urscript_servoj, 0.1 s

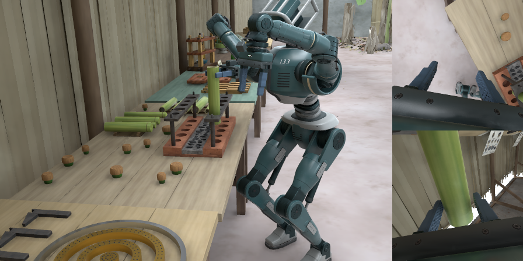R joints 135 3 -118 121 -142 93 128, 482 17 1069, 100 0 0, 0 100 0, 60. L joints 124 37 -109 47 -73 99 10, 585 378 1075, 18 -1 -98, 3 -100 2, 77. Torso joints 260. Base. Camera 1429 1380 1350, -51 -81 -30, -84 54 -5
servoj([2.3536, 0.0496, -2.0535, 2.1176, -2.4844, 1.6278, 2.2393]) # right
rq_move(116) # right
servoj([2.1593, 0.6533, -1.9036, 0.8193, -1.2683, 1.7354, 0.1672]) # left
rq_move(78) # left
set_torso([0.260])
set_base([0.000, 0.000, 0.0000])

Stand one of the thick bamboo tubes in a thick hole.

servoj([2.3539, 0.0492, -2.0526, 2.1187, -2.4835, 1.6291, 2.2396]) # right
rq_move(209) # right
set_base([0.000, 0.000, -0.0002])
